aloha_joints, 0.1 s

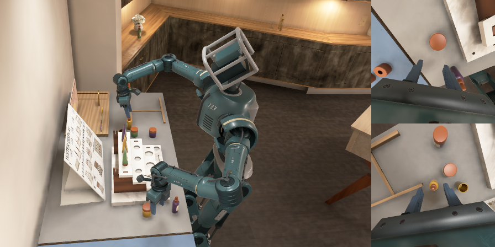R joints 90 56 -101 82 100 -91 -145, 466 -353 93, -23 5 -97, 17 99 1, 50. L joints 98 72 -115 120 83 -74 7, 370 315 63, 0 0 -100, -67 -75 0, 50. Torso joints 438. Base. Camera 526 1268 1188, -19 -79 -58, -98 17 10
[1.708, 1.248, -2.009, 2.089, 1.455, -1.284, 0.119, 0.46, 1.579, 0.973, -1.761, 1.431, 1.747, -1.582, -2.527, 0.46, 0.438, 0.000, 0.000, 0.000]

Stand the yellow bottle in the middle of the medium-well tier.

[1.708, 1.248, -2.009, 2.089, 1.455, -1.285, 0.119, 0.46, 1.516, 0.959, -1.769, 1.417, 1.715, -1.528, -2.561, 0.46, 0.438, 0.000, 0.000, 0.000]
